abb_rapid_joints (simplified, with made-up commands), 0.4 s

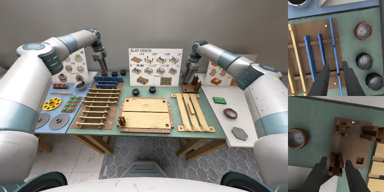R joints 83 35 -82 59 -97 90 -64, 765 -349 71, 0 0 -100, -100 3 0, 44. L joints 94 24 -101 42 -81 87 -74, 810 315 124, 0 0 -100, 100 -3 0, 30. Torso joints 685. Base. Head 0 49. Camera 136 0 583, 66 0 -75, 0 -100 0
T_ROB_R: MoveAbsJ [83.1,34.6,-82.2,58.8,-96.8,90.2,-64.3], v10, fine, tool0;
T_ROB_R: g_MoveTo 44.1;
T_ROB_L: MoveAbsJ [94.2,24.2,-100.8,42.3,-80.8,86.6,-74.2], v10, fine, tool0;
T_ROB_L: g_MoveTo 29.8;
Set_torso [684.7];
Set_base [0.0,0.0,0.0];
Set_head [0.0,48.7];

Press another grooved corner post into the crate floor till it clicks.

T_ROB_R: MoveAbsJ [83.0,34.5,-82.2,58.5,-96.8,90.2,-64.6], v10, fine, tool0;
T_ROB_R: g_MoveTo 0.4;
T_ROB_L: MoveAbsJ [94.2,24.1,-100.8,42.1,-80.8,86.6,-74.2], v10, fine, tool0;
